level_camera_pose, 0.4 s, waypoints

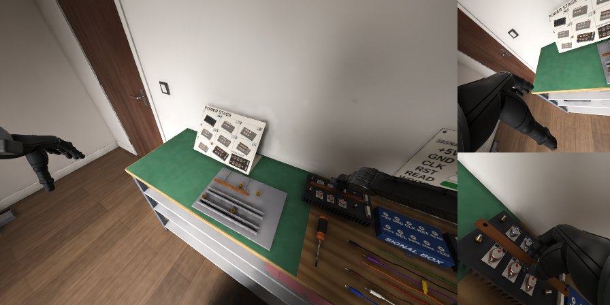R 466 551 393, 0 100 0, 47 -1 89, 8, tips 12 28 104, 19 49 105, 5 49 105, -9 36 47, -18 36 42. L -377 259 242, 0 100 0, 13 0 -99, 81, tips 13 10 103, 18 -89 104, 3 -90 105, -11 -90 102, -24 -88 86. Base. Camera 663, 0 65 76, 100 0 0
R616638348500600500547499589008t500500500i500500500m500500500r500500500l500500500 L406565310500600500513500401081t500500500i500500500m500500500r500500500l500500500 B500500500

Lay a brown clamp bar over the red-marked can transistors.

R616643348500600500548500588000t502514495i499492497m499493497l501499501
